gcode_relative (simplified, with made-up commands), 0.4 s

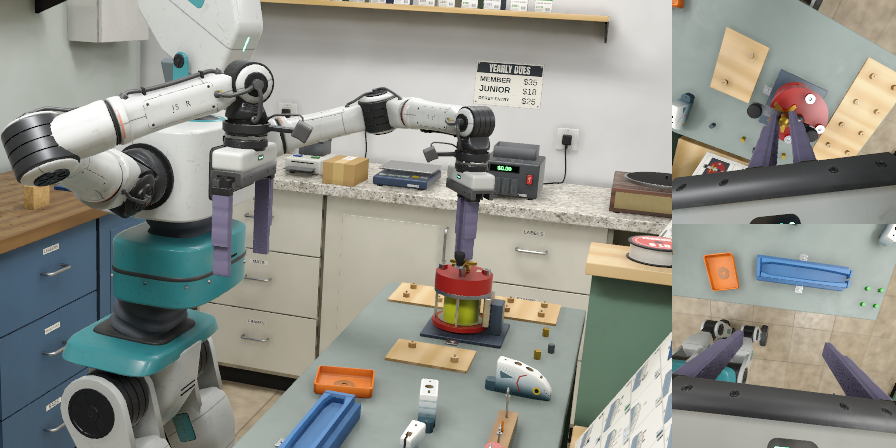R 320 -340 271, 0 0 -100, 0 -100 0, 128. L 550 217 176, 0 0 -100, -56 83 0, 17. Base. Camera 877 -1585 654, -31 92 -23, 94 33 5

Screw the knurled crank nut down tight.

T2 G91 G1 X0.5 Y-0.2 Z-0.3 A0.0 B0.0 C-48.7 S7.6
